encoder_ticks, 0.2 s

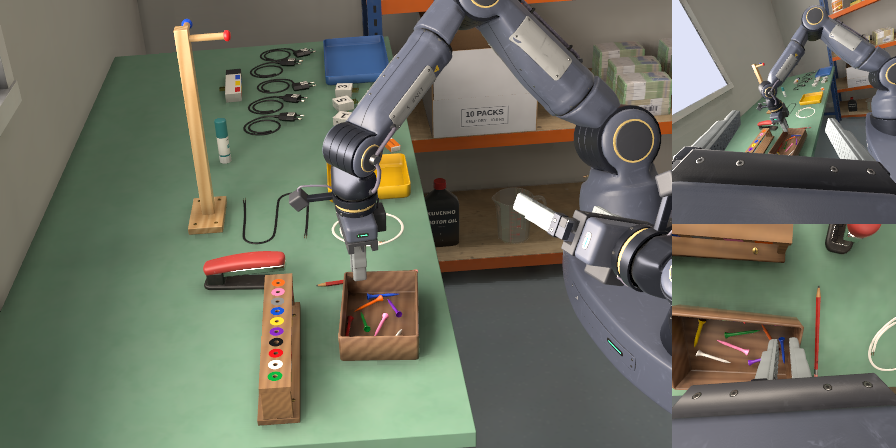R joints 0 40 12 91 142 -61 36, 509 -177 917, -1 -9 -100, -6 -99 9, 14. L joints 12 -3 -21 115 60 96 32, 341 203 1196, 23 -97 -7, -89 -18 -41, 110. Torso joints 510. Camera 790 1141 1789, -16 -85 -50, -97 22 -7
2046,2506,2190,3078,3660,1350,2458,14,2182,2019,1805,3359,2733,3143,2417,110,510

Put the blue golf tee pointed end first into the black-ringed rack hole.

2044,2524,2182,3080,3644,1367,2465,14,2182,2019,1805,3359,2734,3143,2417,110,510
